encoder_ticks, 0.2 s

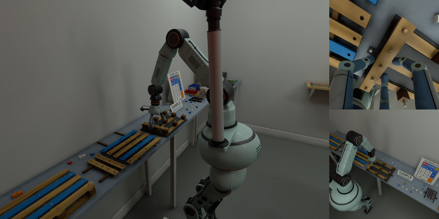R joints 0 31 121 7 21 81, 405 8 853, 1 5 -100, 2 -100 -5, 46, tips 0 -34 147, 24 16 145, -25 16 145. Torso joints 291. Base. Camera -295 964 1433, 51 -78 -37, -84 -54 -2
2053,2399,3419,2132,2291,2975,46,0,-34,147,24,16,145,-25,16,145,291,0,0,2048

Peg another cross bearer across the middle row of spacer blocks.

2053,2399,3419,2132,2291,2975,49,0,-33,147,28,16,146,-27,17,146,291,0,0,2048
